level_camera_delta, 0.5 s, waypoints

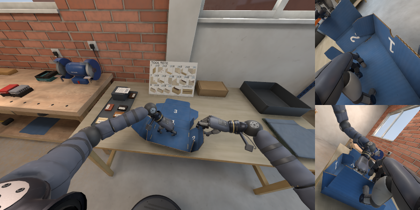R 230 491 324, -57 80 19, -76 -60 25, 15, tips 17 26 106, 17 69 107, 6 44 74, -10 40 66, -21 39 60. L 60 608 374, 1 100 1, -97 0 24, 39, tips 15 -10 115, 15 -85 116, 6 -43 74, -10 -40 66, -21 -39 60. Base. Head 11 43. Camera 616, 0 68 73, 100 0 0

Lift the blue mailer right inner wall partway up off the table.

R423493525500500500501t500499501i500500500m500499500r500500500l499500500 L499514500499501500485t497494501i499499502m500500500r500500500l500499500
